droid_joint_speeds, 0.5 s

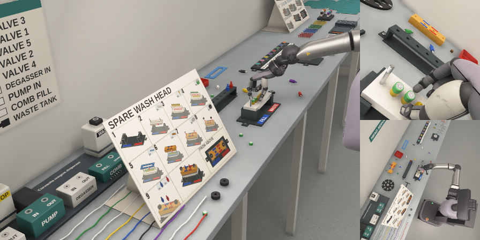R joints 149 84 17 105 91 33 -157, 497 -321 75, 5 27 -96, 100 -1 5, 12, tips 12 22 105, 12 57 106, 6 37 61, -8 34 54. Torso joints 771. Base. Camera -9 1015 711, 48 -75 -45, -86 -51 -5

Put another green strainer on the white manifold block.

[0.15, -0.03, 0.12, 0.23, -0.27, 0.32, 0.38, 0.83, 0.000, 0.000, 0.000, 0.000, 0.000, 0.000, 0.000, 0.000, 0.002, 0.000, 0.000, 0.000, -0.002, 0.000, 0.000, 0.000]
